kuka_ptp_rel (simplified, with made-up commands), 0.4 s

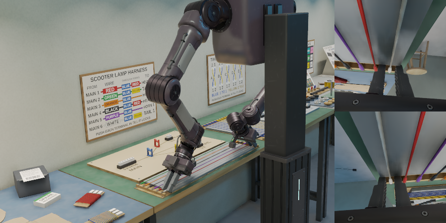R joints 14 32 -93 86 35 -100 -46, 232 -246 803, 9 -70 -71, 99 13 0, 13. L joints -6 46 -71 93 29 -92 -38, 156 353 803, -9 70 -71, -99 -13 -1, 15. Torso joints 918. Base. Camera -939 1242 1442, 75 -62 -24, -65 -76 -5

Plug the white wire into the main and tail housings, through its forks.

R: GRIP(0.3)
L: GRIP(0.3)
